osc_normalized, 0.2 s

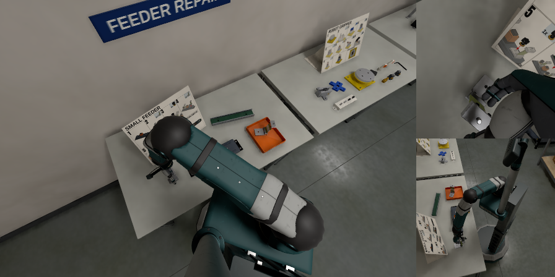R 129 437 956, -37 -48 -80, 49 63 -60, 62, tips 16 8 125, 21 86 126, 5 83 126. Base. Head 19 65. Camera -2 193 1866, 41 14 -90, 32 -95 0

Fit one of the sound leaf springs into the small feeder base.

[-0.013, -0.021, -0.028, 0.000, 0.000, 0.000, -0.13, 0.000, 0.015, 0.000, 0.000, -0.018, 0.000, 0.000, -0.020, 0.000, 0.000, 0.000, 0.000, 0.000, 0.000]
